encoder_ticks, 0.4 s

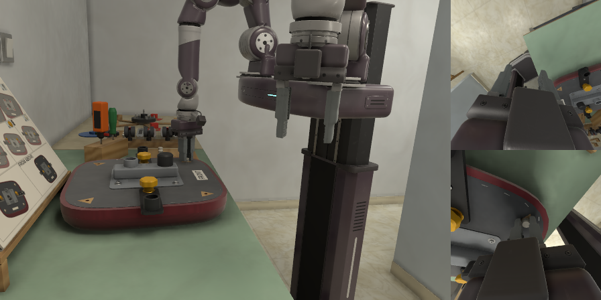R joints 7 10 79 90 14 1 48, 286 -214 876, 0 0 -100, -93 -37 0, 17. L joints 42 16 15 119 0 29 3, 297 404 1073, 0 1 -100, 70 -71 0, 58. Torso joints 821. Base. Camera 606 806 1156, -40 -89 -23, -92 40 4
2125,2162,2943,3075,2204,2058,2589,17,2527,2229,2220,3407,2044,2381,2082,58,821,0,0,2048

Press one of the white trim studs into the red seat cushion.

2125,2173,2963,3047,2206,2057,2587,0,2525,2228,2220,3406,2043,2383,2085,58,821,0,0,2048
